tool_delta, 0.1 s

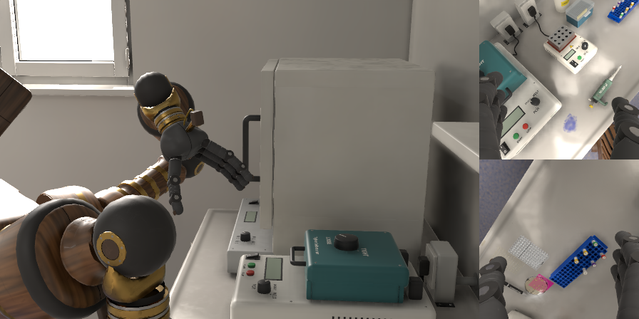R -98 428 493, 0 100 0, 77 0 64, 126, tips 0 -75 145, 23 74 147, 0 74 147, -23 74 147. L -54 310 1007, 49 75 -43, -80 19 -58, 126, tips 0 75 145, 23 -74 147, 0 -74 147, -23 -74 147. Camera 653, 0 24 97, 100 0 0

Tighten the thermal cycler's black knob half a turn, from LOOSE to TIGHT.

R499501501500500500500 L502489507502497489498t500497500i500503500m500503500r500503500
